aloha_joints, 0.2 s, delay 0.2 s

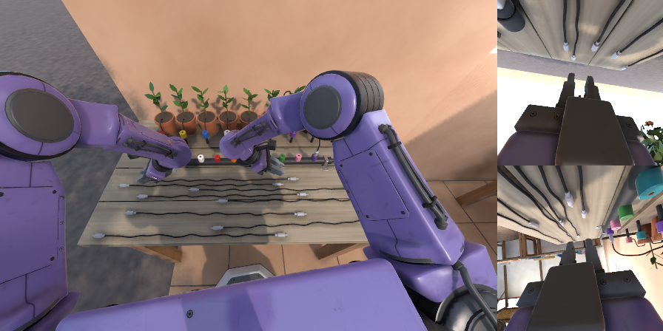R joints 121 -11 27 87 -24 -101 10, 469 -180 110, -12 -76 -64, 99 -15 -1, 22. L joints 128 -2 14 100 -52 -76 -10, 510 311 109, 10 76 -64, -99 13 1, 22. Torso joints 772. Base. Camera 121 -11 658, 57 -9 -82, -15 -99 0
[2.226, -0.031, 0.236, 1.749, -0.903, -1.327, -0.172, 0.24, 2.110, -0.190, 0.466, 1.520, -0.415, -1.755, 0.169, 0.24, 0.772, 0.000, 0.000, 0.000]

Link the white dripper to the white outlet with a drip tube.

[1.997, -0.044, 0.208, 1.480, -0.931, -1.315, -0.224, 0.24, 1.948, -0.196, 0.413, 1.405, -0.505, -1.696, 0.155, 0.24, 0.772, 0.000, 0.000, 0.000]
